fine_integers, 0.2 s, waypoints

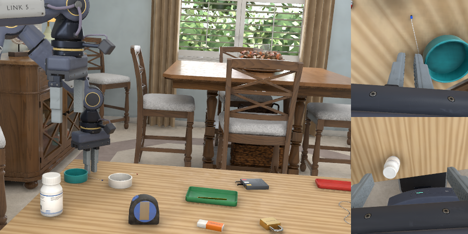R 437 89 273, 0 0 -100, 0 -100 0, 110. L 367 443 23, 0 0 -100, -61 -79 0, 13. Camera 789 -786 460, -13 97 -20, 99 14 5
43724,8898,27307,31397,-8,-32,11000,36680,44339,2314,-29749,10055,-13,1279

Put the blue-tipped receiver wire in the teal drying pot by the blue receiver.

43674,8856,27284,31406,-8,-16,11000,35992,43362,2086,-29702,10102,-38,1279
